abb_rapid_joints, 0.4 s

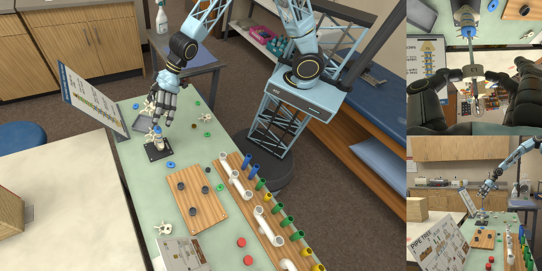R joints 70 34 44 110 -34 15 -72, 706 -389 308, 55 -10 -83, 38 91 14, 44, tips 0 -36 159, 30 94 176, 0 31 160, -30 95 176. Torso joints 501. Base. Camera 1106 129 934, -53 -34 -78, -62 78 8
MoveAbsJ [69.7,34.3,43.7,109.8,-33.9,14.6,-72.2], vmax, fine, tool0;
g_MoveTo 43.6;
Set_thumb [0.0,-35.8,158.7];
Set_index [30.3,94.3,176.2];
Set_middle [0.0,31.1,160.4];
Set_ring [-30.3,94.6,176.0];
Set_torso [501.3];
Set_base [0.0,0.0,0.0];

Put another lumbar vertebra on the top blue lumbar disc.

MoveAbsJ [61.8,36.0,32.2,113.1,-37.0,2.0,-68.7], vmax, fine, tool0;
g_MoveTo 29.0;
Set_thumb [0.0,-32.3,157.6];
Set_index [30.3,95.0,176.0];
Set_middle [0.0,25.2,157.9];
Set_ring [-30.3,94.6,175.9];
